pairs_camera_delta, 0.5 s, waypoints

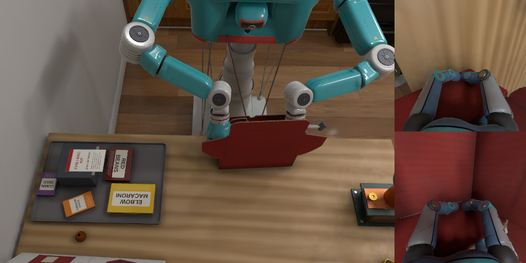R 72 74 1183, 2 87 50, -68 38 -63, 13, tips 0 -13 119, 13 0 120, 0 13 119, -13 0 119. L 310 74 1189, 2 87 49, 64 37 -68, 16, tips 0 10 120, 9 0 119, 0 -19 119, -14 0 121. Base. Camera 1899, 0 -51 -86

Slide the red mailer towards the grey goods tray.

R: position x=-24 y=-14 z=+17 rotation rx=-1.3 ry=+1.7 rz=+3.2 grip=-13 thumb thumb_x=+0 thumb_y=+6 thumb_z=-3 index index_x=-14 index_y=+0 index_z=-8 middle middle_x=+0 middle_y=-12 middle_z=-7 ring ring_x=+12 ring_y=+0 ring_z=-6 | L: position x=-26 y=-7 z=+13 rotation rx=-0.3 ry=+2.0 rz=+3.4 grip=-14 thumb thumb_x=+0 thumb_y=-10 thumb_z=-6 index index_x=-13 index_y=+0 index_z=-8 middle middle_x=+0 middle_y=+7 middle_z=-4 ring ring_x=+20 ring_y=+0 ring_z=-12 | base forward=+0 left=+0 turn_left=+0.0
